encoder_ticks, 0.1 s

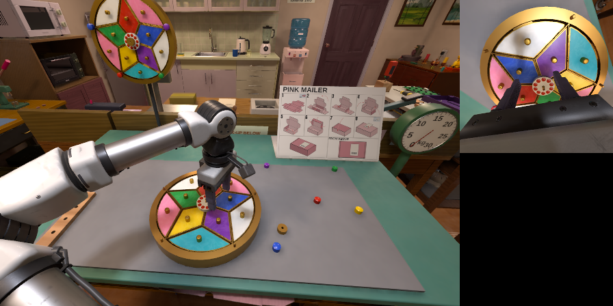R joints -75 108 72 123 66 95 -118, 608 59 956, 0 0 -100, -92 40 0, 66. Torso joints 533. Base. Head 4 35. Camera 258 6 1342, 82 6 -57, 7 -100 0
1197,3274,2866,3444,2794,3128,702,66,533,0,0,2048,2093,2446

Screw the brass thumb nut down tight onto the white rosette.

1265,3306,2862,3475,2764,3098,612,40,533,0,0,2048,2093,2446
